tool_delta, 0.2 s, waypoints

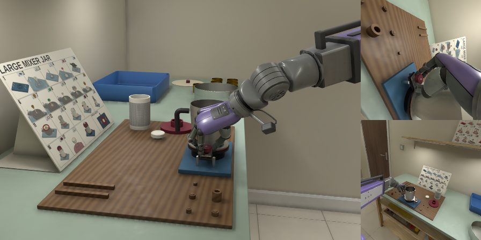R 72 331 838, -8 86 50, -98 1 -18, 21, tips 13 29 122, 24 64 123, 6 65 122, -8 28 66, -17 31 57. Base. Camera 406, 1 30 95, 100 -2 0

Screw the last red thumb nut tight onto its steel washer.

R498502500525500544485t502513496i498492498m500495498r500500498l500500501 B500500500
